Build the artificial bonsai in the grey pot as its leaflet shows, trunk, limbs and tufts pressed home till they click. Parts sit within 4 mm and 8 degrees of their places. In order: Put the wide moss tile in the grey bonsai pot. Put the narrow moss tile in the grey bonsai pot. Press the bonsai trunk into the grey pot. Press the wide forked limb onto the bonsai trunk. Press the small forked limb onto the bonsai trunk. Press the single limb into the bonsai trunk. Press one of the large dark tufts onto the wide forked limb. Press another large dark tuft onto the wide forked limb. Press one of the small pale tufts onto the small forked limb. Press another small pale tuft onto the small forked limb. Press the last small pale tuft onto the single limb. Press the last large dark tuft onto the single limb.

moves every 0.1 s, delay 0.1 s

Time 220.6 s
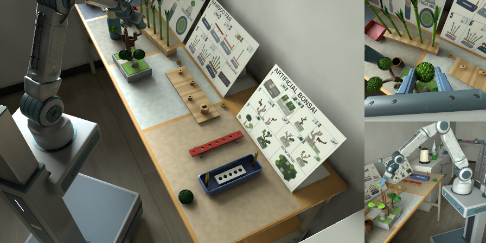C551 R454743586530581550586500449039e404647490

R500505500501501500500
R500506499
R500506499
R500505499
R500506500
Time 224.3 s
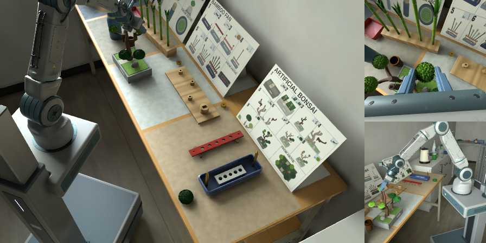C551 R454749586531581550585500448052e404649494

hold
R500498499
R498488496
R497477492
R496469485501501500500
R499470477501502500500
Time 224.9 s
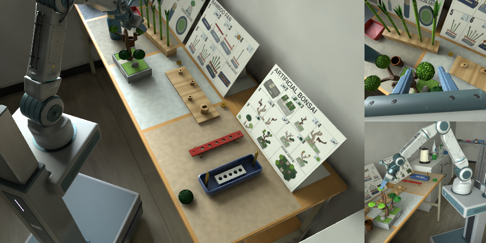C551 R453745585531581550585500448053e403647490

R507482464501505500500
R516497454501507500500
R522510450502509500500
R523516450502509500521
R522519451502510500500
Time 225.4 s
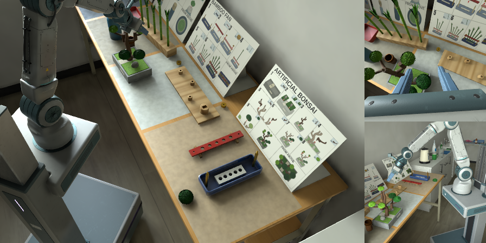C551 R458738566536579549580501440053e398640476

R522519451501510501500
R521519451501510501500
R521518449500511501500
R519518449500512501500
R518518449500512501500
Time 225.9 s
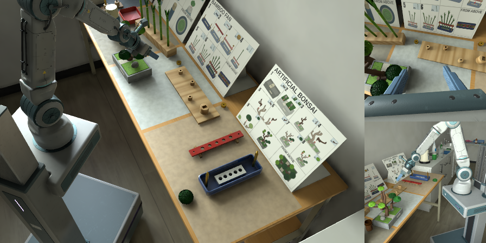C551 R468748540543579544568504427074e399639470

R519519448499512501500
R518519447499512502500
R517518448499513502500
R517518447499514501500
R516518447499514501500
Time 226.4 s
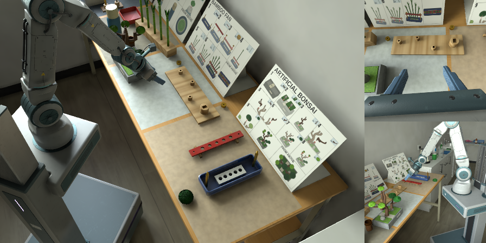C551 R477757513550580533550505414074e403639467

R516518447499513501500
R515517446500514501500
R514517446499514500500
R514517446499514500500
R514517446499514500500
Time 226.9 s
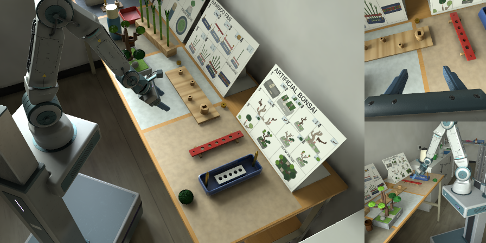C551 R484767485555581520527505404074e411641465

R513517445499515500500
R512516446499514500500
R512516446499514499500
R512516445499514499500
R511516445498514499500
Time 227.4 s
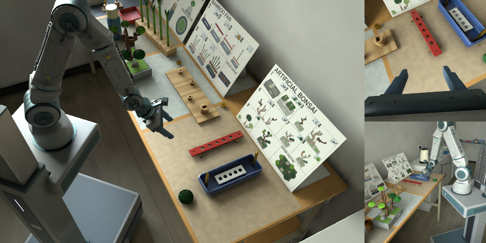C551 R491775457558581504502503400074e423646462

R511515445498513498500
R510516445498513498500
R510515444498513498500
R509515445498513498500e526519489
R508514448498512497500
